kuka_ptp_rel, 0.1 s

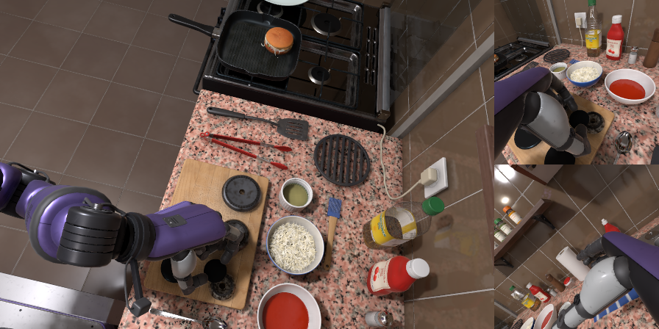R joints 7 15 -16 128 24 -44 78, 724 -84 232, 37 91 -19, 93 -37 4, 168, tips 26 -18 216, 37 182 218, 7 183 219, -22 184 213, -49 181 180. L joints 11 12 -9 132 -12 -102 69, 683 370 64, 35 -25 -90, -58 -81 0, 25, tips 29 -46 197, 29 -116 199, 11 -79 109, -18 -75 98, -39 -73 89. Torso joints 520. Camera 679 238 889, 2 46 -89, 97 20 13

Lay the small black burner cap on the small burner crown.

L: PTP_REL {A1 0.18, A2 -0.14, A3 -0.18, A4 -0.22, A5 -0.16, A6 0.01, A7 0.04}
L: GRIP(9.4)
